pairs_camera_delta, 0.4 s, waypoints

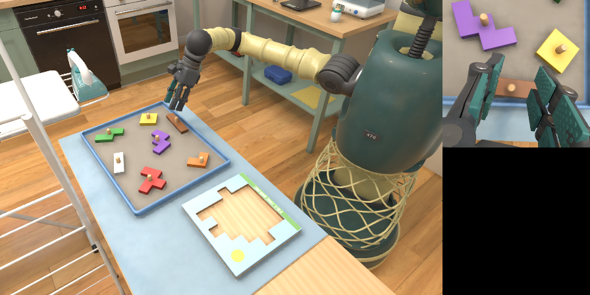R -172 -165 1105, -43 79 43, -44 -60 66, 39. Base. Camera 732, 0 -74 -67

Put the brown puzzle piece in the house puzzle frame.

position x=+0 y=+3 z=+3 rotation rx=+0.0 ry=+0.0 rz=-0.1 | base forward=+0 left=+0 turn_left=+0.0
